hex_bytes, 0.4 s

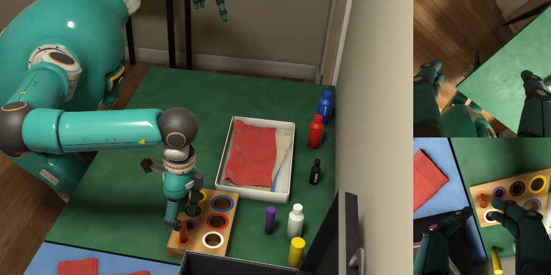R -52 738 683, 0 100 4, 37 -3 93, 30, tips 0 -24 145, 12 23 146, -12 23 146. L 13 644 1500, 8 100 -2, 54 -6 -84, 126, tips 0 75 145, 12 -74 146, -12 -74 146. Base. Camera 847, 0 62 79, 100 0 0

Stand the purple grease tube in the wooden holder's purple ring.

72A89D7A181D7B2852AFA8007AF80280083780080083E801800800800800800800000800800800800800800800800800800800800
